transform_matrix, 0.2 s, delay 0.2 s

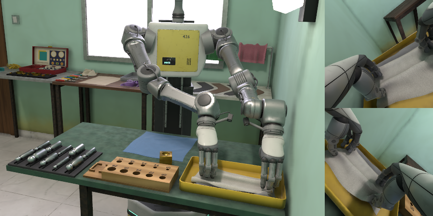R 822 74 810, 5 -1 -100, 99 -11 5, 41, tips 14 22 134, 25 79 136, 7 78 135, -11 76 132. L 888 240 810, 3 0 -100, -97 23 -3, 37, tips 14 -25 134, 24 -75 135, 6 -81 135, -11 -73 131. Base. Camera 1780 -116 1303, -96 3 -28, 2 100 2
right matrix: 0.108 0.993 0.054 0.822 0.994 -0.108 -0.007 0.074 -0.001 0.055 -0.999 0.810; gripper: 0.041; thumb: 0.014 0.022 0.134; index: 0.025 0.079 0.136; middle: 0.007 0.078 0.135; ring: -0.011 0.076 0.132
left matrix: -0.230 -0.973 0.025 0.888 -0.973 0.230 -0.003 0.240 -0.003 -0.025 -1.000 0.810; gripper: 0.037; thumb: 0.014 -0.025 0.134; index: 0.024 -0.075 0.135; middle: 0.006 -0.081 0.135; ring: -0.011 -0.073 0.131
base: 0.000 0.000 0.000

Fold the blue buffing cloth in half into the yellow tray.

right matrix: 0.109 0.992 0.055 0.810 0.994 -0.109 -0.007 0.077 0.000 0.056 -0.998 0.842; gripper: 0.066; thumb: 0.012 0.010 0.134; index: 0.025 0.092 0.136; middle: 0.007 0.092 0.135; ring: -0.011 0.092 0.132
left matrix: -0.230 -0.973 0.024 0.876 -0.973 0.230 -0.003 0.244 -0.002 -0.024 -1.000 0.843; gripper: 0.051; thumb: 0.013 -0.017 0.134; index: 0.025 -0.084 0.136; middle: 0.006 -0.084 0.136; ring: -0.011 -0.085 0.131
